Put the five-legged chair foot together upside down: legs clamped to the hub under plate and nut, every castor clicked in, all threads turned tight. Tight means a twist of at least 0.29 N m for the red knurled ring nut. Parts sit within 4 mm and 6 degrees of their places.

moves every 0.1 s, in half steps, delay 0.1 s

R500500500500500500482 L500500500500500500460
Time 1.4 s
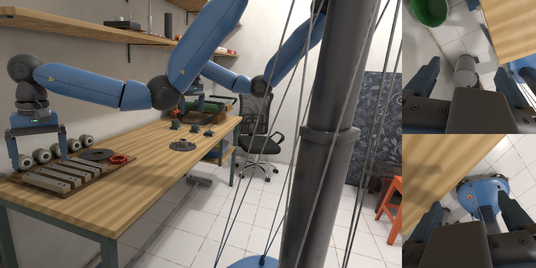C518 R494562530500600500582500557094e567525505 L402573394500600500582500557094e478526415

R505502504 L507500512500498500460
R514504509 L514500532500492500460
R528508517 L527502555500488500500
R537512522 L537502572500484500460
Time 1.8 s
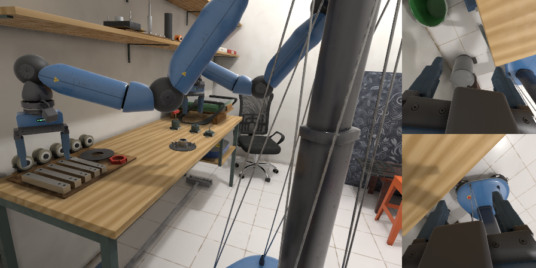C518 R496563531500600500582500557076e568526506 L404573398500600500579500561078e480527416

R543516527 L546502580500480500471
R550518530 L550502582500480500500
R555518529 L555504582500480500500
R555520526 L560504578502478499500
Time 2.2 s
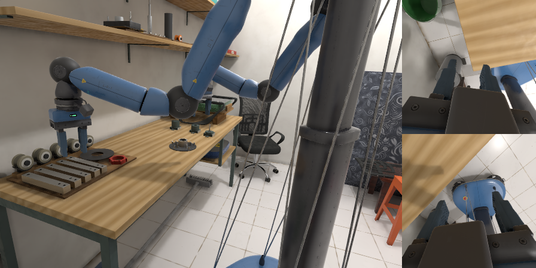C518 R506567538500600500582500557076e575530506 L414574416500600500570501572042e490533423

R555520523 L564504574502478499500
R555520523 L566506570500478500500
R557520522 L571506567500478500500
R557520519 L576504563502476499500
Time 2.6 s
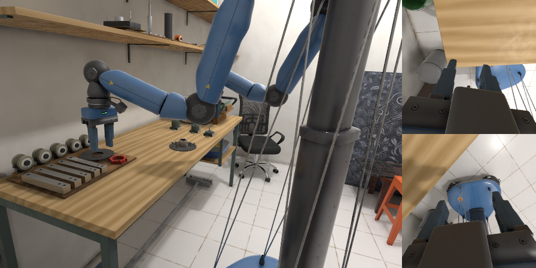C518 R518571543500600500582500557076e584534506 L428575433500600499557501582042e504538428

R552518516 L578504556502476499500
R545516513 L578504549502478499500
R534512509 L566504537500480500500
R525508506 L548504526500486500500
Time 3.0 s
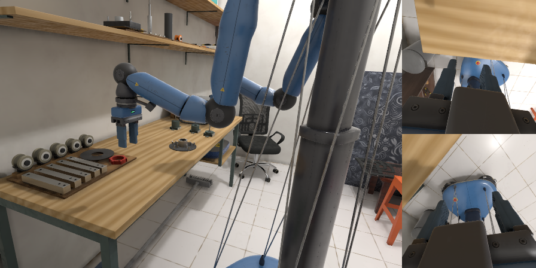C518 R530576547500600500582500557076e594537503 L447576446500600499540501592042e522540428

R515504503 L528502514502492499500
hold
L501500502
hold
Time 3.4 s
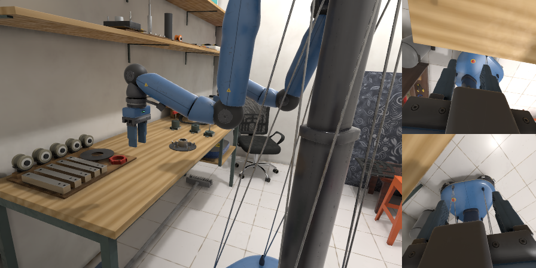C518 R532576547500600500582500557076e596538502 L451576447500600500536500593042e525540428

hold
L500500500 B501501500
B505502500
B511504499
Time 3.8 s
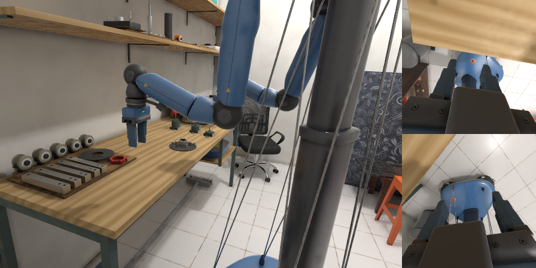C518 R532576547500600500582500557076e595537502 L450576448500600500536500593042e524540428

B516506498
B520508498
B525510498
B529512498
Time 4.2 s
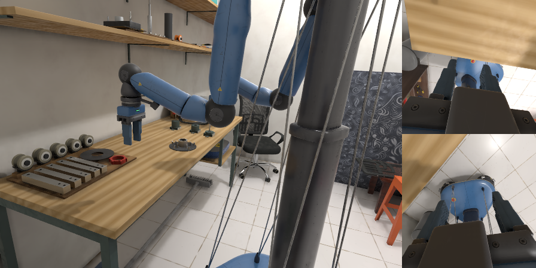C518 R524576553500600500582500557076e587537508 L442576454500600500537500593042e516540434

B532513498
B534514497
B536514497
B537515497
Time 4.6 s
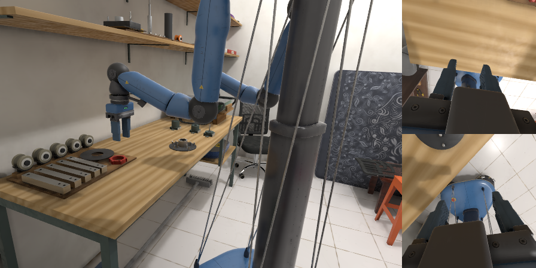C518 R513576561500600500583500556076e578537514 L430576462500600500538500593042e506540441

B537515497
B537515497
B537515497
B536514497
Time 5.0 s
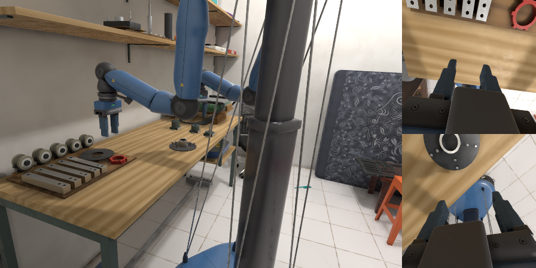C518 R499576571500600500583500555076e563537524 L415576474500600500538500592042e491540451

B533513497
B530512498
B527511498
B523509498
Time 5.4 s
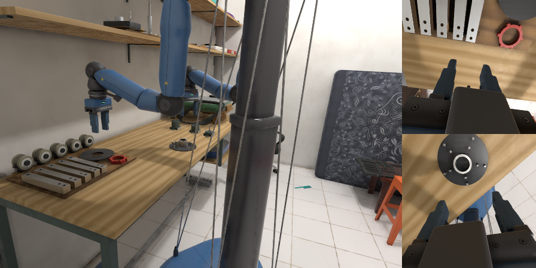C518 R487576581500600500584500555076e551537533 L403576484500600500539500592042e478540461

B518507498
B513506499
B509504499
hold
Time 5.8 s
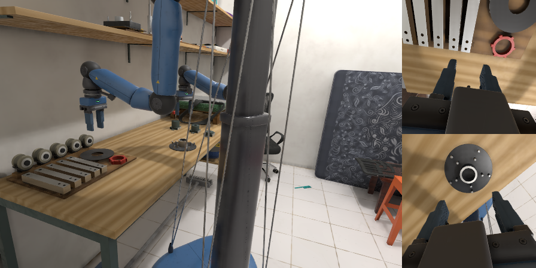C518 R481576586500600500584500554076e543537539 L396576489500600500540500592042e469540467

hold
hold
hold
hold
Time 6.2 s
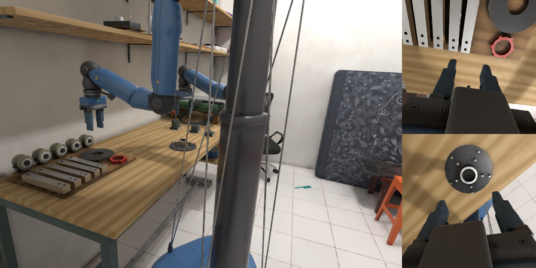C518 R481576586500600500584500554076e543537539 L396576489500600500540500592042e469540467

hold
hold
R500508500e500508500 L500508500e500508500
R502522499e500524500 L502522499e500524500
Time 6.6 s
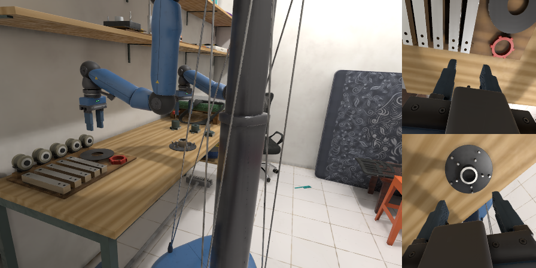C518 R481576586500600500584500554076e543537539 L396577489500600500540500592042e469540467

R502538499e500538500 L502538499e500538500
R500548500e502542499 L500548500e502542499
R500552500e502542499 L500552500e503542500
R500546500e502542499 L500546500e502540499
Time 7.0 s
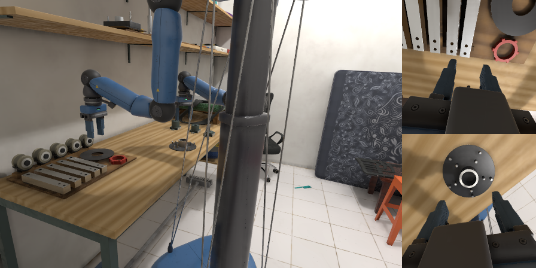C518 R481586586500600500584500554076e543545539 L396586489500600500540500592042e469547467

R500540500e500540500 L500540500e500540500
R500536500e498540501 L500536500e500540500
R500530500e498540501 L500530500e498540501
R500518500e497532503 L500518500e496534501
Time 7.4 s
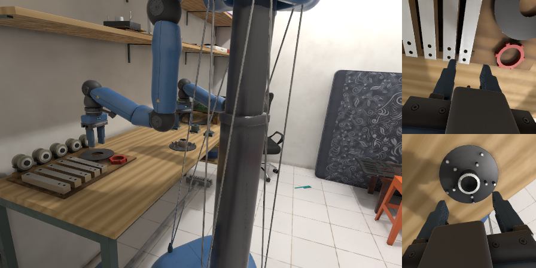C518 R481595586500600500584500554076e543554539 L396595489500600500540500592042e470556467

hold
R500500500
hold
hold
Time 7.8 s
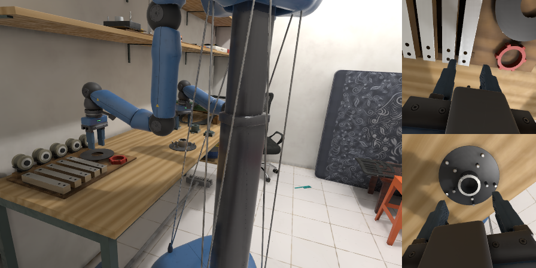C518 R481596586500600500584500554076e543558539 L396596489500600500540500592042e469561467

hold
R500516500
R500534500
R502546499
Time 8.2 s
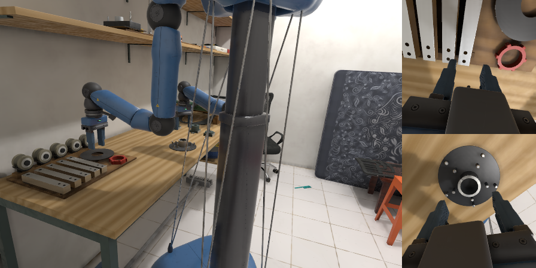C518 R481599586500600500584500554076e543558539 L396596489500600500540500592042e469561467

R503552500
R503546500
R502532499
R500516500
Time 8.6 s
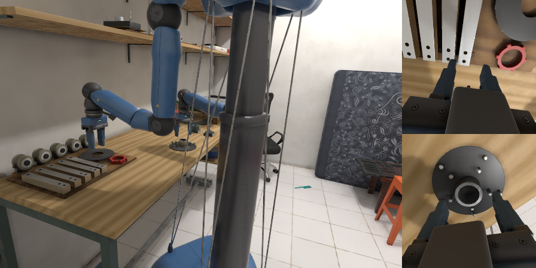C518 R481609586500600500584500554076e544558538 L396596489500600500540500592042e469561467

hold
R500500500
hold
R500502500
R499516498
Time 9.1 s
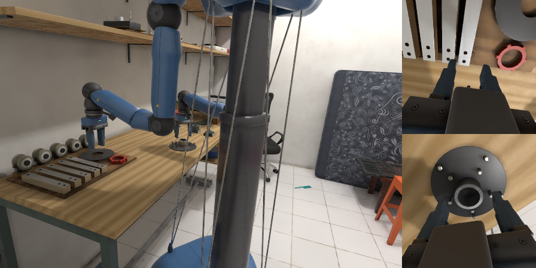C518 R481610586500600500584500554076e545558537 L396596489500600500540500592042e469561467

R499530498
R502536499
R500532500
R500518500
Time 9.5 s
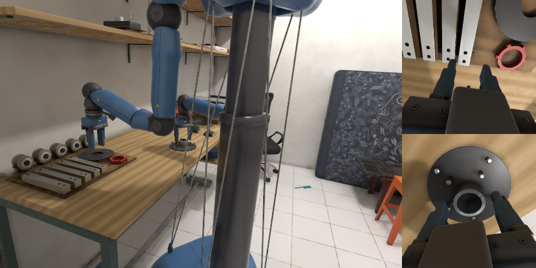C518 R481617585500600500584500554076e545558537 L396596489500600500540500592042e469561467

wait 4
R500500500500500500460
R500500500500500500460
R500500500500500500460
hold
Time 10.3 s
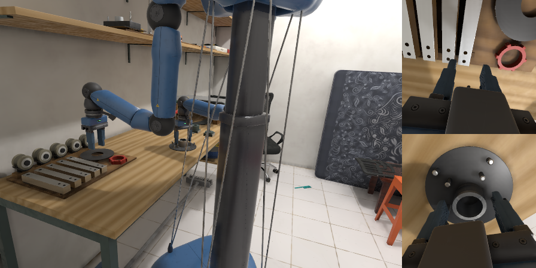C518 R481618585500600500584500554075e545558537 L396596489500600500540500592042e469561467

R500498500500500500460
R500498500500500500460
R500498500500500500490
R500498500500500500490
R500494500500500500490
R500484500
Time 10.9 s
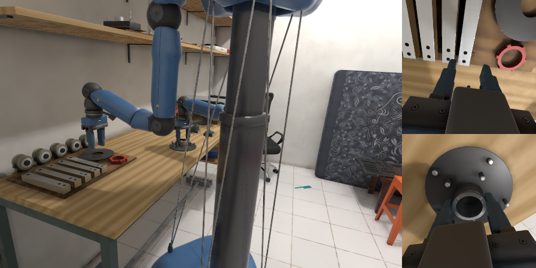C518 R481618585500600500584500554053e545558537 L396596489500600500540500592042e469561467

R490474498500496500500
R470472491500488500500
R440474484500476500500
R411484477500464500500
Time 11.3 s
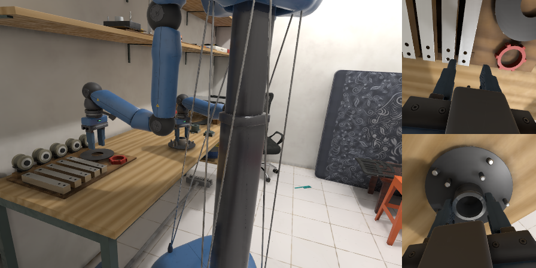C518 R478615585500600500582500558053e543558538 L396596489500600500540500592042e469561467

R393494471498458501500
R392500470498456501500
R410504476501462502500
R439510483501474502500
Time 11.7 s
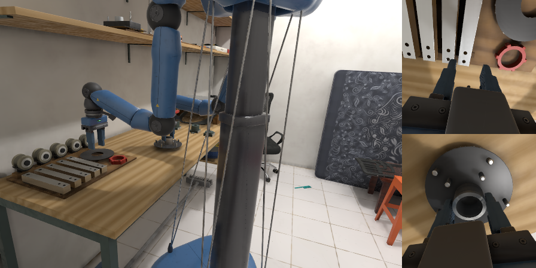C518 R457614579501600499560500580053e527552542 L396597489500600500540500592042e469561467

R468512490501486502500
R489510496
R500508500
R500504500
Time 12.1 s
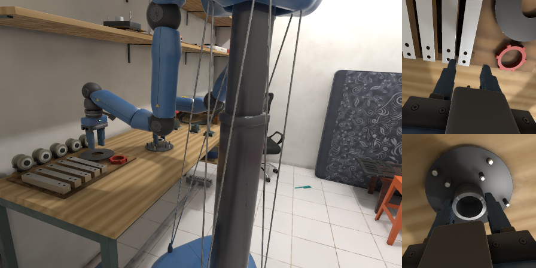C518 R448618576500600500550500587053e520549544 L396597489500600500540500592042e469561467

R500500500
hold
hold
R500500500500500500523
hold
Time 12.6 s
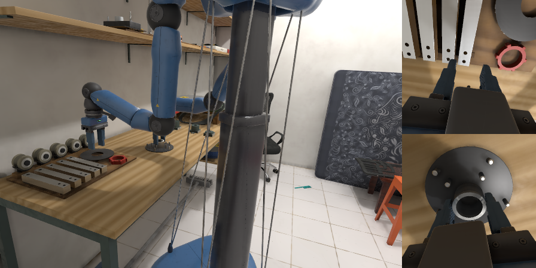C518 R448618577500600500550500587053e520549544 L396597489500600500540500592042e469561467

hold
hold
hold
hold
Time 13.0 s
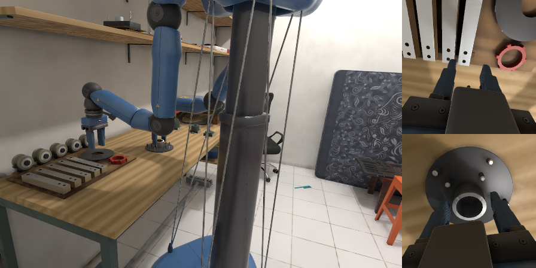C518 R448618577500600500550500587076e520549544 L396597489500600500540500592042e469561467

hold
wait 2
R502482499 L500514500
R500462500 L499532498
R500446500 L500546497
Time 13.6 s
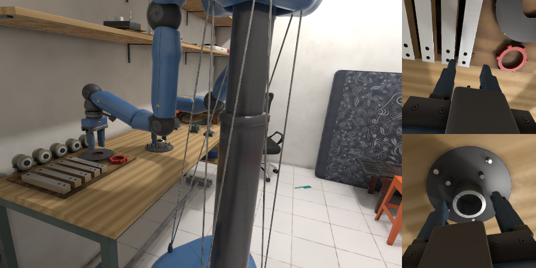C518 R448616577500600500550500587076e520549544 L396599489500600500540500592042e469561467

R502438499 L500550497
R502446499 L500544497
R500460500 L500532497
R500480500 L499516498
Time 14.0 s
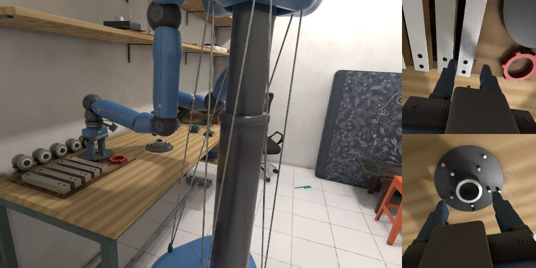C518 R448604576500600500550500587076e521549543 L396609489500600500540500592042e471561466

R500494500 L500504500
L500498500500498500500
hold
hold
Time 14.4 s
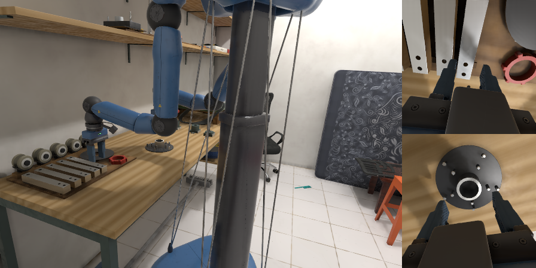C518 R448602576500600500550500587076e521549543 L396610488500600500539500592042e472561466

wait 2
L505514512
L509528521
L508530516
L504524507
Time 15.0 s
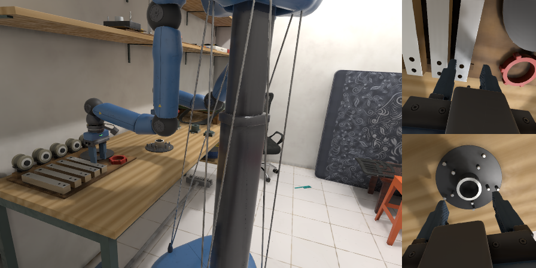C518 R448602576500600500550500587076e521549543 L397613491500600500539500592042e472561466

L504516507501500502500
L505508509
L507508515
L507506515
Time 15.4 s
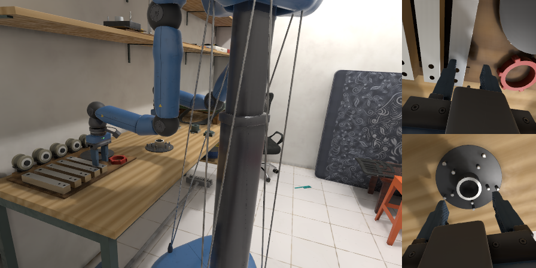C518 R448602576500600500550500587076e520549543 L397616492499600500539501592043e473561466

L504494507
L498482494502498499500
L491480479502494499500
L489490470500492500500
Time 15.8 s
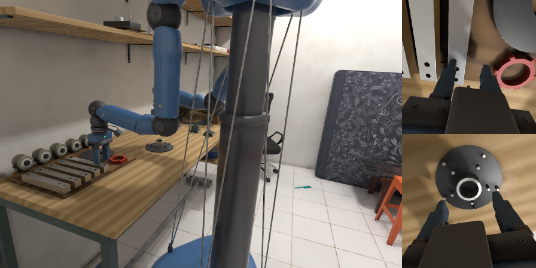C518 R448602577500600500550500587076e521549543 L398615494500600500538500592042e473561466

L492496478
hold
hold
hold
